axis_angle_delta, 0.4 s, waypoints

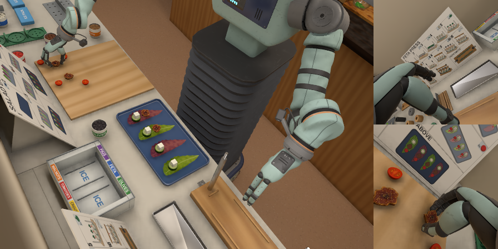R 504 -481 27, 0 0 -100, 94 -33 0, 27, tips 13 19 105, 18 58 106, 3 59 106. L 506 401 286, 0 0 -100, -100 0 0, 81, tips 13 10 103, 18 -89 104, 3 -90 105. Base. Camera 963 445 908, -55 -34 -76, -68 71 17

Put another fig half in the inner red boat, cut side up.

right position: 0.0 0.0 1.0; rotation: 0.92 -0.40 -0.02 0.6; gripper: 1.1; thumb: 0.0 0.7 -0.2; index: 0.0 -0.3 -0.1; middle: 0.0 -0.1 -0.1
left position: 0.0 0.0 0.0; rotation: -0.43 -0.90 0.06 0.1
base: 0.1 0.1 0.0
